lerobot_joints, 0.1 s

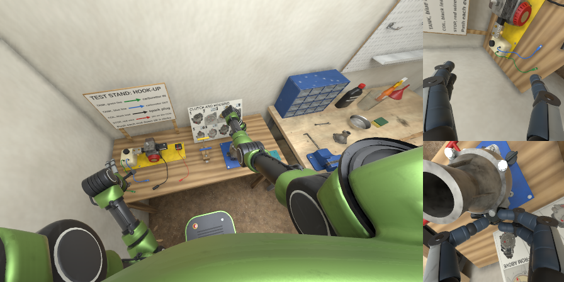R joints 2 35 44 -39 -102 -65, 604 -315 981, -9 -4 -100, 48 87 -8, 13, tips 0 -15 130, 12 15 131, -12 14 130. L joints 26 -15 135 0 -109 0, 424 385 1148, 69 33 -65, -58 -28 -76, 126, tips 0 75 145, 12 -74 147, -12 -74 147. Torso joints 842. Base. Head -12 58. Camera 101 -14 1833, 52 -11 -85, -21 -98 0
{"right_j1.pos": 2.3, "right_j2.pos": 35.0, "right_j3.pos": 44.5, "right_j4.pos": -38.5, "right_j5.pos": -102.5, "right_j6.pos": -65.1, "right_grip.pos": 10, "right_thumb_x.pos": 0.0, "right_thumb_y.pos": -15.2, "right_thumb_z.pos": 129.6, "right_index_x.pos": 11.5, "right_index_y.pos": 14.8, "right_index_z.pos": 131.2, "right_middle_x.pos": -11.5, "right_middle_y.pos": 14.1, "right_middle_z.pos": 130.3, "left_j1.pos": 25.7, "left_j2.pos": -15.4, "left_j3.pos": 134.6, "left_j4.pos": 0.1, "left_j5.pos": -109.3, "left_j6.pos": -0.1, "left_grip.pos": 100, "left_thumb_x.pos": 0.0, "left_thumb_y.pos": 75.2, "left_thumb_z.pos": 145.4, "left_index_x.pos": 11.5, "left_index_y.pos": -74.1, "left_index_z.pos": 146.5, "left_middle_x.pos": -11.5, "left_middle_y.pos": -74.1, "left_middle_z.pos": 146.5, "t1.pos": 842.3, "forward.pos": 0.0, "left.pos": 0.0, "turn_left.pos": 0.0, "pan.pos": -11.9, "tilt.pos": 58.1}

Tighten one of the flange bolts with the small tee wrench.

{"right_j1.pos": 2.3, "right_j2.pos": 34.9, "right_j3.pos": 47.3, "right_j4.pos": -38.9, "right_j5.pos": -104.6, "right_j6.pos": -66.9, "right_grip.pos": 10, "right_thumb_x.pos": 0.0, "right_thumb_y.pos": -15.3, "right_thumb_z.pos": 129.6, "right_index_x.pos": 11.5, "right_index_y.pos": 15.0, "right_index_z.pos": 131.1, "right_middle_x.pos": -11.5, "right_middle_y.pos": 13.6, "right_middle_z.pos": 130.5, "left_j1.pos": 25.7, "left_j2.pos": -15.4, "left_j3.pos": 134.6, "left_j4.pos": 0.1, "left_j5.pos": -109.3, "left_j6.pos": -0.1, "left_grip.pos": 100, "left_thumb_x.pos": 0.0, "left_thumb_y.pos": 75.2, "left_thumb_z.pos": 145.4, "left_index_x.pos": 11.5, "left_index_y.pos": -74.1, "left_index_z.pos": 146.5, "left_middle_x.pos": -11.5, "left_middle_y.pos": -74.1, "left_middle_z.pos": 146.5, "t1.pos": 842.3, "forward.pos": 0.0, "left.pos": 0.2, "turn_left.pos": 0.0, "pan.pos": -11.9, "tilt.pos": 58.1}
